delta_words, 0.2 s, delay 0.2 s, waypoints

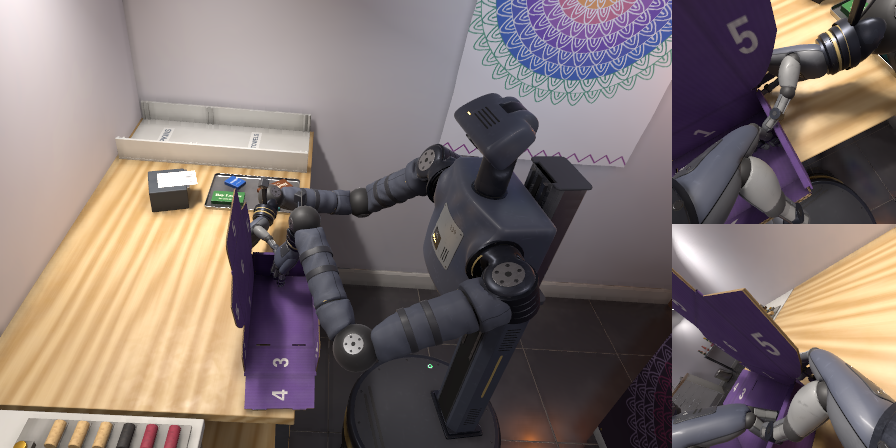R -115 911 961, 46 21 -86, -89 21 -42, 78, tips 17 0 124, 21 92 125, 4 92 125, -13 93 122, -28 94 107. L -7 934 970, 47 84 27, 87 -49 0, 96, tips 15 12 123, 19 -95 127, 4 -106 125, -12 -107 121, -28 -104 102. Base. Camera 1834, 6 62 78, 100 -9 0

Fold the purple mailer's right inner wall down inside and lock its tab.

R right 1 down 13 tipleft 1 close 15t479511498i500499500m500500500r500500500l500500500 L away 5 cw 1t500499501i506498500m500500501r500499501l499500500 B500500500
